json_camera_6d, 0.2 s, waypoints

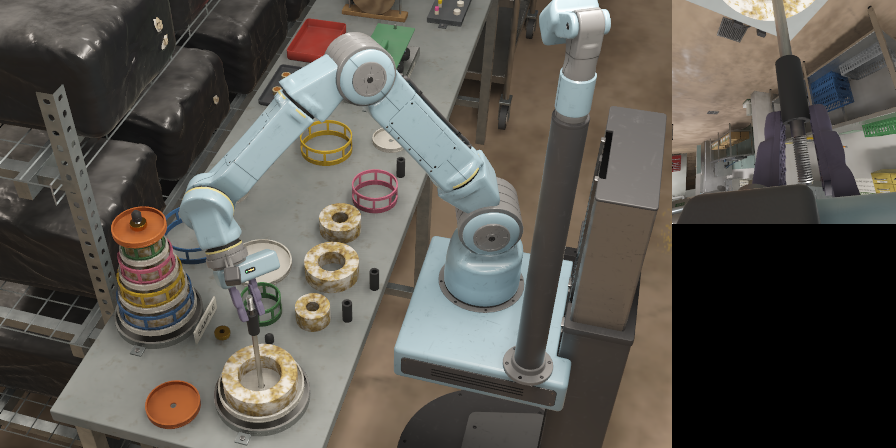R -150 148 1548, 29 94 18, 89 -34 32, 19. Base. Camera 1382, -3 -74 -68
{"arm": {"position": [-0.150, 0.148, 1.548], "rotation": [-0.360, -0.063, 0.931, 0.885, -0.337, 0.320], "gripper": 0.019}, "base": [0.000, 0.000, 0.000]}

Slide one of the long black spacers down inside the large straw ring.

{"arm": {"position": [-0.149, 0.177, 1.574], "rotation": [-0.360, -0.065, 0.931, 0.886, -0.337, 0.319], "gripper": 0.009}, "base": [0.000, 0.000, 0.000]}
